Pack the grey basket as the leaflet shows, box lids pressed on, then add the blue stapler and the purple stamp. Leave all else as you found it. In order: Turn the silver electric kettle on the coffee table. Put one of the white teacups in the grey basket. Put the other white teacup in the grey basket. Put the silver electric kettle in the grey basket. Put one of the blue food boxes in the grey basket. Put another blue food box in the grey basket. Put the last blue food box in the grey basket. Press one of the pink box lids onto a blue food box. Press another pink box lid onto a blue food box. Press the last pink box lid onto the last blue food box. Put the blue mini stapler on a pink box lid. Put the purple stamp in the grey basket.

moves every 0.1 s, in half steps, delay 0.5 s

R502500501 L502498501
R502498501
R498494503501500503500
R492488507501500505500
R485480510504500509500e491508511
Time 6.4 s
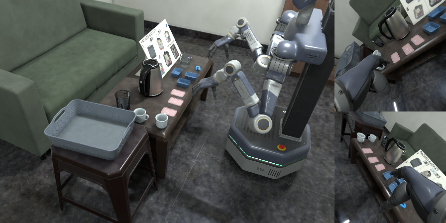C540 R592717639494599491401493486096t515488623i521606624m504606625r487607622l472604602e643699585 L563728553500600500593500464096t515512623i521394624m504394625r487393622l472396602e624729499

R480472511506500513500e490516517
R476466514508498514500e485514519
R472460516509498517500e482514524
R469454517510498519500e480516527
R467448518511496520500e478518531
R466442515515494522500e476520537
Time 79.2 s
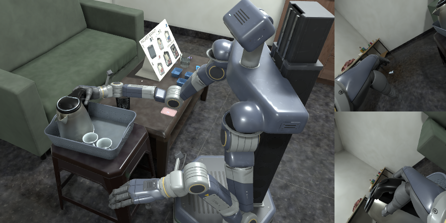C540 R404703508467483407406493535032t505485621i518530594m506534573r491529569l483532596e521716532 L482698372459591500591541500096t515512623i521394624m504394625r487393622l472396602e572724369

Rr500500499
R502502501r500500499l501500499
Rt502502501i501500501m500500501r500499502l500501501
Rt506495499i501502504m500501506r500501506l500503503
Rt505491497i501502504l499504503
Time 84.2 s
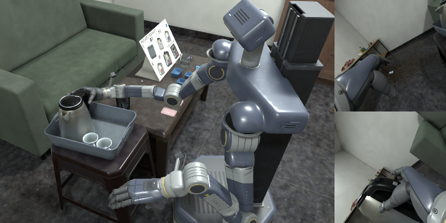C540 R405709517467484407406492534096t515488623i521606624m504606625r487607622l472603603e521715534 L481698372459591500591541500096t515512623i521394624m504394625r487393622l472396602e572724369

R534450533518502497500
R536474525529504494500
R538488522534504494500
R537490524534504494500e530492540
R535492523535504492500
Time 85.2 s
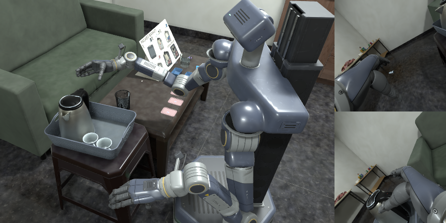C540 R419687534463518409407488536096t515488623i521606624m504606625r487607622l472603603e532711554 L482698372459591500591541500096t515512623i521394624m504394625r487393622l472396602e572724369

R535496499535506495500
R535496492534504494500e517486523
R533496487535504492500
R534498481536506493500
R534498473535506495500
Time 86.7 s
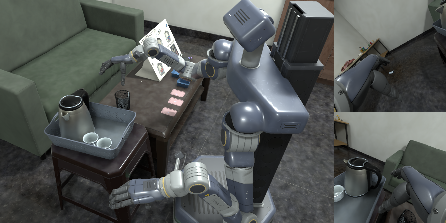C540 R447688529462590478410469530096t515488623i521606624m504606625r487607622l472603603e539700569 L482698372459591500591541500096t515512623i521394624m504394625r487393622l472396602e572724369

hold
hold
B498496500
B494486500
B488473501
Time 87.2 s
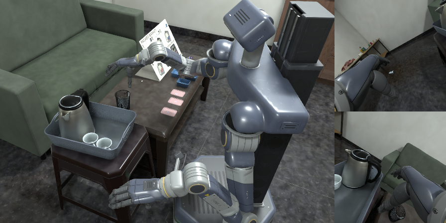C540 R453689526464593490410468528096t515488623i521606624m504606625r487607622l472603603e538697570 L482698372459591500591541500096t515512623i521394624m504394625r487393622l472396602e572724369

B483462501
R503500506 B479453501
B477448501
B477447502
B478449502
B480455501
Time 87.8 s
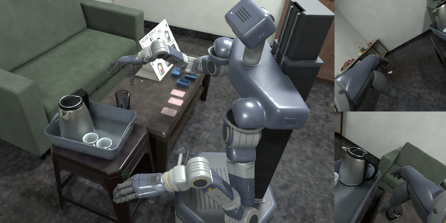C540 R458689536464593490409468528096t515488623i521606624m504606625r487607622l472603603e543697581 L486698382459591500591541500096t515512623i521394624m504394625r487393622l472396602e577724380

B484464500
B489476500
B495489501
hold
hold
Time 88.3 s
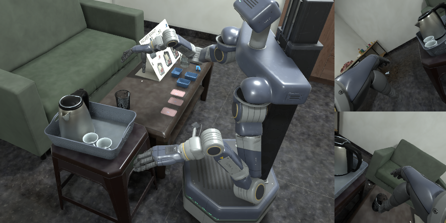C540 R470689565464593490409468527096t515488623i521606624m504606625r487607622l472603603e555697609 L499698410459591499591541501096t515512623i521394624m504394625r487393622l472396602e590724408

hold
hold
hold
hold
hold
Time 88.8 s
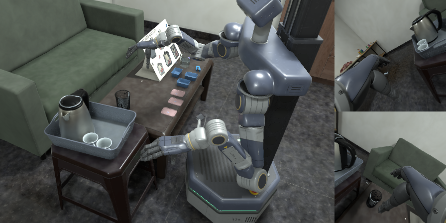C540 R472689570464593490409468527096t515488623i521606624m504606625r487607622l472603603e557697615 L502698416460591500591540501096t515512623i521394624m504394625r487393622l472396602e593724414

Re497508494
Re489532471
Re482552451
Re480554442
Re479548440
Re480544438
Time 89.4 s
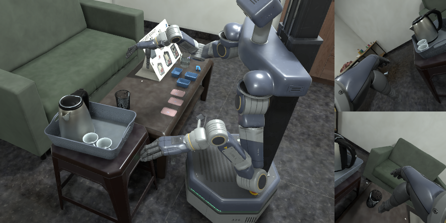C540 R472689571464593490409468527096t515488623i521606624m504606625r487607622l472603603e557698615 L502698416459591499591541501096t515512623i521394624m504394625r487393622l472396602e593724414

Re480538438
Re482532439
Re484526440
Re487520451
hold
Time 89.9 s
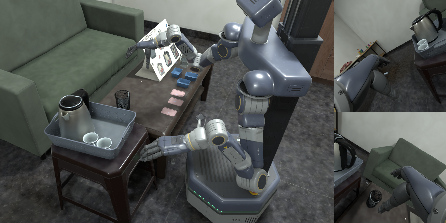C540 R472689571464593489409468527096t515488623i521606624m504606625r487607622l472603603e552711599 L502698416459591499591541501096t515512623i521394624m504394625r487393622l472396602e593724414

hold
hold
hold
Ri501500500r500492501l500501500
Ri502500500m501500500r500461496l502481506
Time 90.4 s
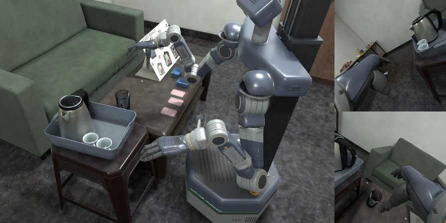C540 R472689570464593489409468527096t515488623i521606624m504606625r487607622l472603603e548718586 L502698416459591499591541501096t515512623i521394624m504394625r487393622l472396602e593724414

Rm502500500r502437470l506449498
Ri502501500r503445449l507437471
Rr502472450l504457454
Rl502485459
Rl500500481
Rr500500498l501500497
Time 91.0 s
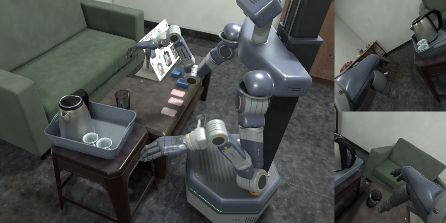C540 R472689571464593490409468527096t515488623i522604625m505606625r487568617l474582609e548718586 L502698416459591499591541501096t515512623i521394624m504394625r487393622l472396602e593724414

R510502510t500508501i500489501m500492500r500500498l501500498
R524508530500502500500t500511501i500485501m500488500
R535516552503510499500t500512501i500486501m500488500
R540522574505520499500t500510500i500496500m500490500l500500499
R538524586505528499500t500505500i500497500m500495500
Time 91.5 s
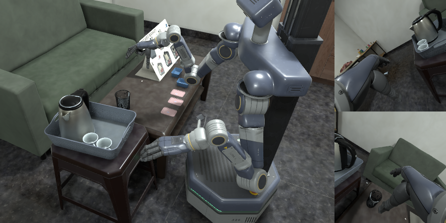C540 R472689570464593490409468527096t515488623i524606624m506606625r490540567l478539562e548718586 L502698416459591499591541501096t515512623i521394624m504394625r487393622l472396602e593724414

R531524590508534498500t500502500i500499500m500499500
R523524592508536498500t500507500i500495500m500497500l500500499
R519524596507536500500t500501500i501500500m500499500
R517524600506536501500t500509500i500496500m500495500r500500499
R517526600505536503500t500498500i500501500m500499500r500500501l501500500
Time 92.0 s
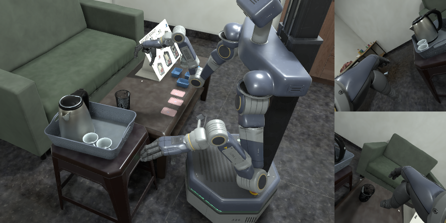C540 R481693587464593498414467538073t515503624i524591626m506591625r490540566l479539560e558723586 L502698416459591500591541501096t515512623i521394624m504394625r487393622l472396602e593724414

R520528597503536502500
R524528595501536503500m500502500e522506499
R529528590501536503500m500501500
R538532586499536502500
R547532575498536503500
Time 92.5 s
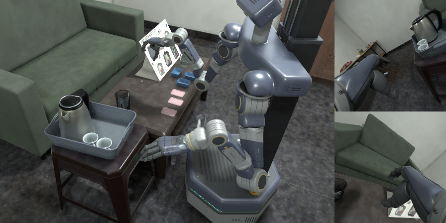C540 R486701615466593515431464563064t515509624i524587626m506587625r490540565l478539559e565727584 L502698416459591500591541501096t515512623i521394624m504394625r487393622l472396602e593724414

R557532565498536503500
R568536555499538502500
R577536547498538503500
R584536539496536502500
R589538530495534501500
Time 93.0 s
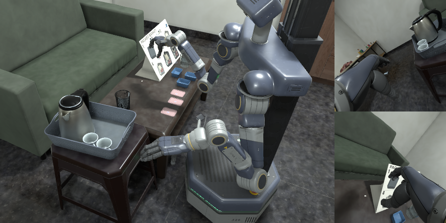C540 R495709640471592526458464583069t515505624i524589626m506589625r490540566l479539559e570728582 L502698416459591499591541501096t515512623i521394624m504394625r487393622l472396602e593724414

R593540523490534501500
R593540519484534500500
R589540517481532501500
R585542517479530500500
R581546516479530500500
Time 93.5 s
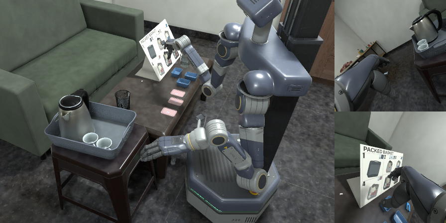C540 R517720652479593531490467594069t515505624i524589626m506589625r490540566l479539559e577732574 L502698416459591499591541501096t515512623i521394624m504394625r487393622l472396602e593724414

R575548518478530501500
R570554519478528501500
R561566522479524500500e507500508
R547568518484518500500
R527560513491510499500
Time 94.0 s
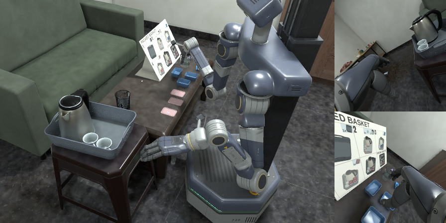C540 R542732657486597519520484597069t515505624i524589626m506589625r490540566l479539559e580733569 L502698416459591499591541501096t515512623i521394624m504394625r487393622l472396602e593724414

R513542505496504500500
R504518500
hold
R500498500
hold
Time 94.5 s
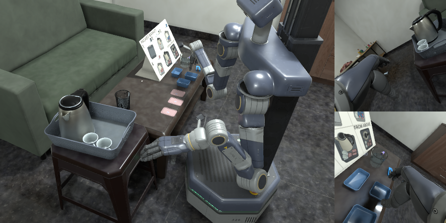C540 R556750661488599505539500592069t515505624i524589626m506589625r490540566l479539559e582733570 L502698417459591500591541501096t515512623i521394624m504394625r487393622l472396602e592724414

R499508502
R498526503
R496542502
R496548502
R496546502
R497536501
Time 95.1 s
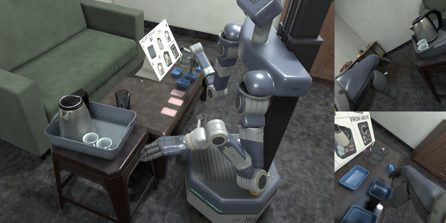C540 R557753662488599505539500592069t515505624i524589626m506589625r490540566l479539559e582733569 L502698416459591499591541501096t515512623i521394624m504394625r487393622l472396602e593724414

R498520499
R500508500
hold
hold
hold
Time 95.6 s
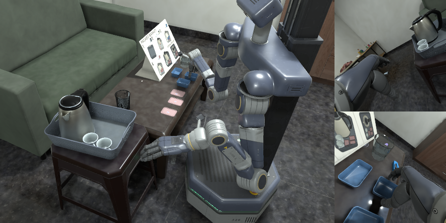C540 R556764662489599505539500592069t515505624i524589626m506589625r490540566l479539559e583734566 L502698416459591499591541501096t515512623i521394624m504394625r487393622l472396602e593724414

Rt500508500i500492500m500492500
Rt500512500i500489500m500488500
Ri500489500
Rt500504500i500499500m500498500r500500499
Rt500508499i500499499m500499499r500500497l500500498
Rt500512499i499498500m500497499l501500497
Rt500510499i499496500r500500497
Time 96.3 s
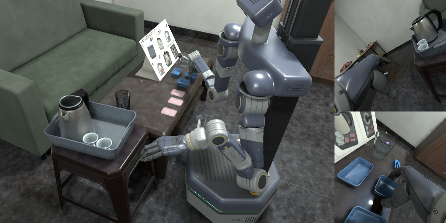C540 R555766662488599505539500592062t515508624i524585626m506585625r490540566l479539559e583734566 L502698416459591499591541501096t515512623i521394624m504394625r487393622l472396602e593724414

Rt501511499i499493500m500492499r500500497l501501497
Rr500500497
Rr500500497l500500498
Rr500500497l500500498
R500488500
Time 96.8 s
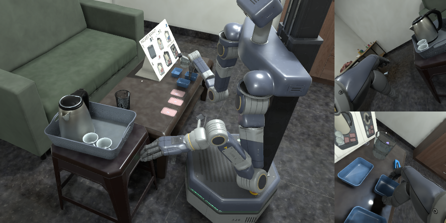C540 R555766662488599505539500592053t515514624i523582626m506581625r490540563l479539557e583734566 L502698416459591499591541501096t515512623i521394624m504394625r487393622l472396602e593724414

R500472500t500512499r500501497l500501498
R495452493
R483432481503498499500
R466426467504494500500i500494499r500501499l500501499
R452432451509488501500
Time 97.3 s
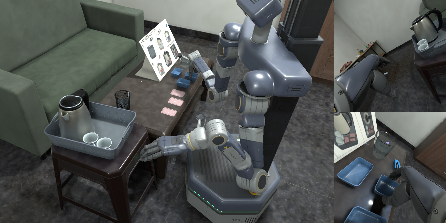C540 R555765662488599505539500592052t516514624i523581626m506580625r490540559l479540554e583734566 L502698416459591499591541501096t515512623i521394624m504394625r487393622l472396602e593724414

R439442442511482502500
R430452441512478503500m500494499r500501499l500501499
R427458442515476502500
R423462442514474504500
R420466442513474505500r499501499
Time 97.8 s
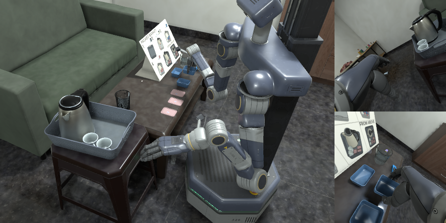C540 R548748655488599509535496594052t515513625i524580625m506580625r490541557l478541552e582734566 L502698416459591499591541501096t515512623i521394624m504394625r487393622l472396602e593724414

R419468444515476506500
R420472442513476505500
R420474442510474506500
R420474442508474507500
R421474441506474506500
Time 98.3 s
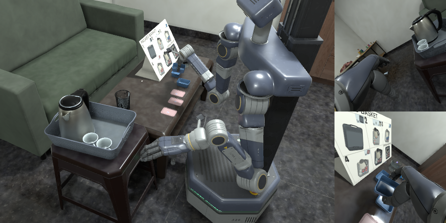C540 R527736639482597519513483598052t515513625i524580625m506580625r490542556l478542551e584734562 L502698416459591499591541501096t515512623i521394624m504394625r487393622l472396602e593724414

R422476439503472506500e481496526
R426478436500472504500
R430478434498474503500
R431478428498472503500
R435480425499472502500
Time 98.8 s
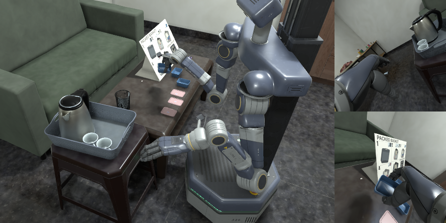C540 R504728623472593523490474596052t515513625i524580625m506580625r489543556l478542551e581734564 L502698416459591499591541501096t515512623i521394624m504394625r487393622l472396602e593724414

R439480421499472502500
R444480417498472503500
R449482415500472504500
R454484411501474503500
R458484409499474502500e462484510
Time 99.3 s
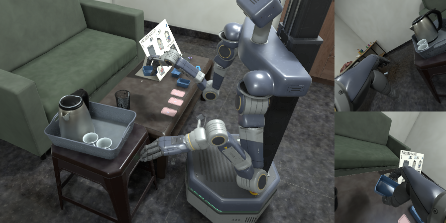C540 R483722603465593514466473590052t515513625i524580625m506580625r489543556l478542551e572732571 L502698416459591499591541501096t515512623i521394624m504394625r487393622l472396602e593724414

R461486408498474499500
R463486407499474495500
R465486404498472492500
R465488404497472489500
R465488404499474486500
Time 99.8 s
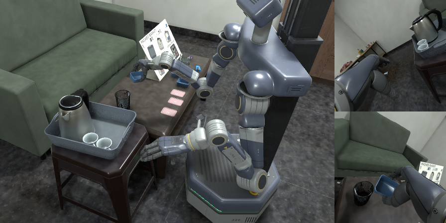C540 R469718578461592504444472578052t515513625i524580625m506580625r489543556l478542551e562729573 L502698416459591500591541501096t515512623i521394624m504394625r487393622l472396602e593724414

R465488404500474484500
R465490404498474483500e433454480
R463492405498472483500
R459494407500474484500
R454498407500476484500
